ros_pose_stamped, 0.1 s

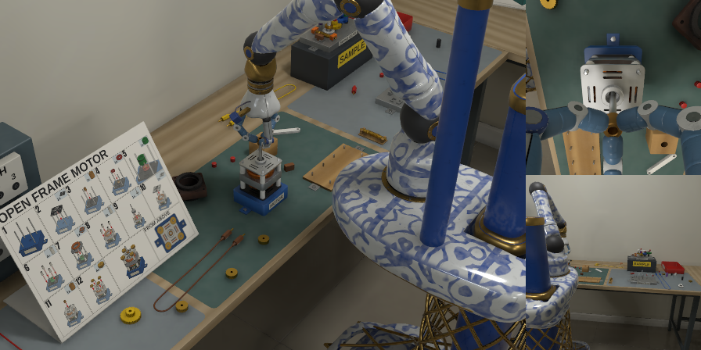R 425 105 174, 0 1 -100, 87 -50 -1, 10, tips 0 -13 132, 12 5 132, -12 6 131. Base. Camera -522 1297 1257, 49 -62 -61, -79 -62 0
pose: {position: {x: 0.4252, y: 0.1055, z: 0.1738}, orientation: {x: -0.866, y: -0.500, z: 0.000, w: 0.005}}
gripper: {position: 0.0103}
thumb: {thumb_x: 0.0000, thumb_y: -0.0133, thumb_z: 0.1319}
index: {index_x: 0.0116, index_y: 0.0055, index_z: 0.1319}
middle: {middle_x: -0.0117, middle_y: 0.0063, middle_z: 0.1315}
base: {forward: 0.0000, left: 0.0000, turn_left: 0.000}

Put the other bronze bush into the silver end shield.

pose: {position: {x: 0.4253, y: 0.1055, z: 0.1685}, orientation: {x: -0.866, y: -0.500, z: -0.001, w: 0.005}}
gripper: {position: 0.0000}
thumb: {thumb_x: 0.0000, thumb_y: -0.0071, thumb_z: 0.1285}
index: {index_x: 0.0028, index_y: 0.0013, index_z: 0.1260}
middle: {middle_x: -0.0009, middle_y: 0.0005, middle_z: 0.1235}
